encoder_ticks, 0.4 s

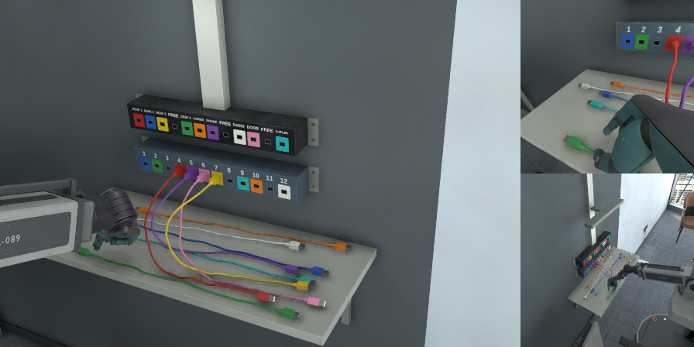R joints 2 69 15 49 -48 -21, 588 130 46, -16 59 -79, 99 12 -11, 9, tips 15 28 121, 15 68 123, 6 36 87, -9 32 78, -18 32 71. Torso joints 688. Base. Camera -254 -810 820, 76 45 -46, 49 -87 -5
2066,2829,15,2601,1507,1811,9,15,28,121,15,68,123,6,36,87,-9,32,78,-18,32,71,688,0,0,2048

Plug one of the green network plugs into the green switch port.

2056,2826,16,2609,1509,1792,9,14,28,121,15,68,123,6,36,87,-9,32,77,-18,32,71,688,0,0,2048
